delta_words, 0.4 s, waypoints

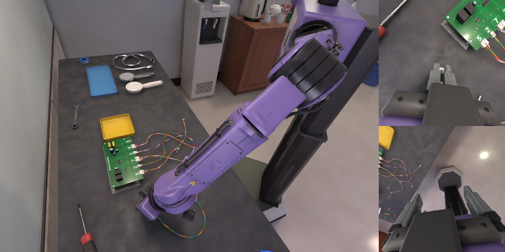R 98 177 845, 0 100 0, 36 0 93, 94. L -85 595 289, -43 87 26, 51 0 86, 12. Camera 1421, 6 68 73, 100 -8 0

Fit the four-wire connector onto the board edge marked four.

R right 0 L left 3 up 43 away 42 ccw 8 close 12
